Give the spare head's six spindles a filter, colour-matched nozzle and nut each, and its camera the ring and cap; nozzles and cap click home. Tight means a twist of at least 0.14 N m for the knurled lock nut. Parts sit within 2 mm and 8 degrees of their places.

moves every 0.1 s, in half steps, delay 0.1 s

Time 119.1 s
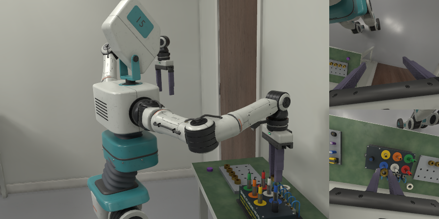C514 R586628504500600500486500599026e521574469 L498582683500600500455500589128e426525704

hold
hold
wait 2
R502500502
hold
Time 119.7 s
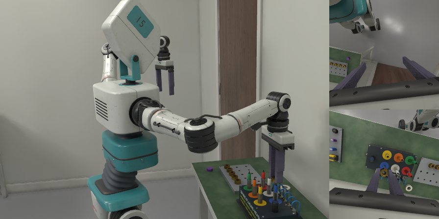C514 R586628503500600500483500599026e521574469 L498582683500600500455500589128e426525704

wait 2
R500502500
R500506502
R502508502
R502510500
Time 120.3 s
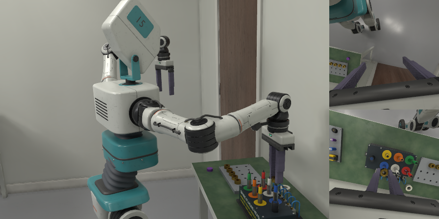C514 R586629504500600500483500599026e521574469 L498582683500600500455500589128e426525704

R500510500
R498512500
R500512500
R500510500
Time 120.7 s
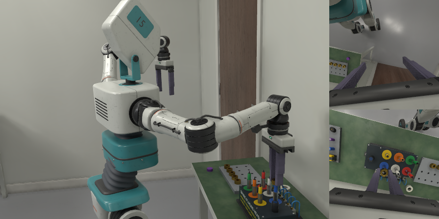C514 R586631504500600500483500599026e521574469 L498582683500600500455500589128e426525704

R500510500
R500512500
R500512500
R500510500
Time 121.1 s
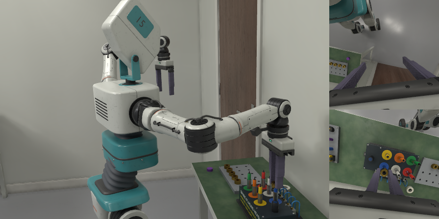C514 R587634504500600500483500599026e521574469 L498582683500600500455500589128e426525704

R500510500
R500512500
R500512500
R500512500
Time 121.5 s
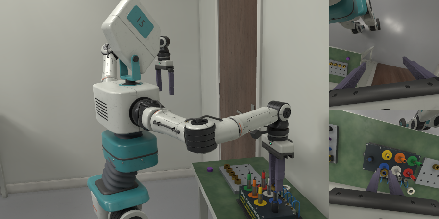C514 R587636504500600500483500599026e520574469 L498582683500600500455500589128e426525704

R500510498
R500510498
R500510500
R500508500
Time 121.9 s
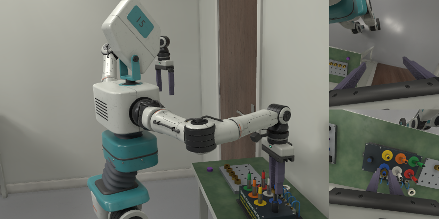C514 R587639504500600500483500599026e520574468 L498582683500600500455500589128e426525704

hold
hold
R500504500500544500500
R500504500500590500500
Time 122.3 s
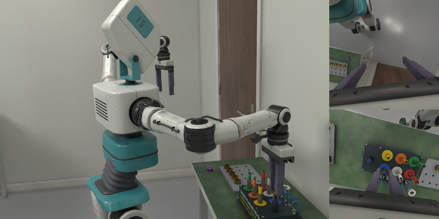C514 R587639504500600500487500599026e520574468 L498582683500600500455500589128e426525704

R500504500500606500500
R500504500500608500500
R500504502500610500500
R500504502500610500500
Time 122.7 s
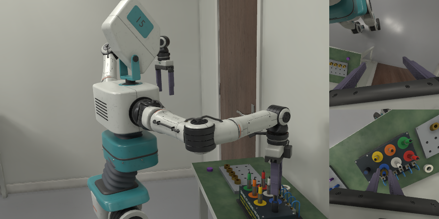C514 R586639504500600500561500579026e520574468 L498582683500600500455500589128e426525704

R500504502500608500500
R502504502502608500500
R502504502502608500500
R502504502502610500500
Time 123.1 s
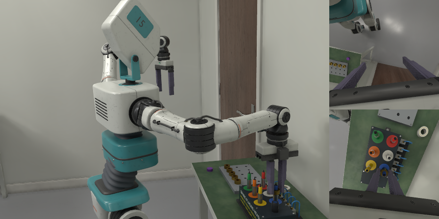C514 R586639504500600500599500511026e520574468 L498582683500600500455500589128e426525704

R502504502500610500500
R502504502500608500500
R504504502502608500500
R504504502502610500500
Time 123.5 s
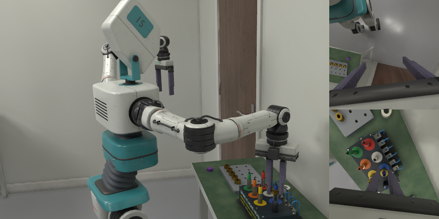C514 R586639504500600500577500436026e520574468 L498582683500600500455500589128e426525704

R504504502500610500500
R504504502500608500500
R504504502500608498500
R504504500500610498500
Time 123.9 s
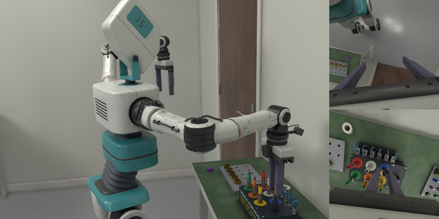C514 R586639504499600500507500400026e520574468 L498582683500600500455500589128e426525704

R504504500500610500500
R504504500500610500500
R504504500500608498500
R504504500500608500500
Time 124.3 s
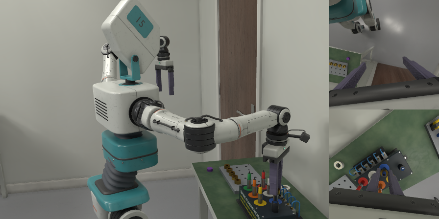C514 R586640504500600500432500426026e520574468 L498582683500600500455500589128e426525704

R504504500500610500500
R504504500500610500500
R504504498500610500500
R502502498500610500500
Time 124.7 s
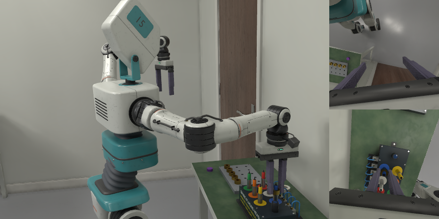C514 R586640504500600500400500498026e520574468 L498582683500600500455500589128e426525704

R502502498500610500500
R502502498500602500510
R502502500500564500509
hold
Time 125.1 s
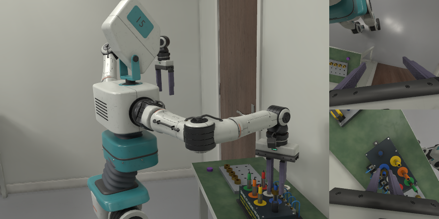C514 R586640504500600500426500567026e520573468 L498582683500600500455500589128e426525704

hold
R500502500500500500500
hold
R500500500500492500500
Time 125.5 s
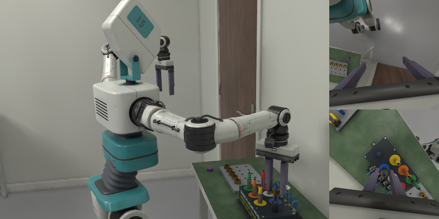C514 R587640504500600500428500570035e520574468 L498582683500600500455500589128e426525704

R500500500500454500500
R500500500500412500500e502504500
R500500500500394500500
R500500500500390500500
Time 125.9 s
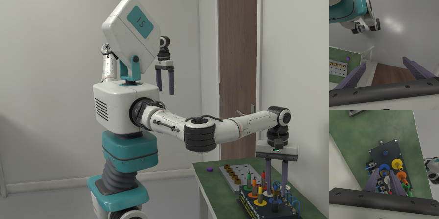C514 R586640504500600500405500533035e520574468 L498582683500600500455500589128e426525704

R500500500500390500500
R500500500500390500500
R500500500500390498500
R500500500500390498500
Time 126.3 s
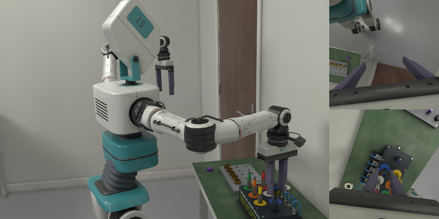C514 R587640504500600500412500453035e520574469 L498582683500600500455500589128e426525704

R500500500500390500500
R500500500500390500500
R500500500500390500500
R500500500500390500500
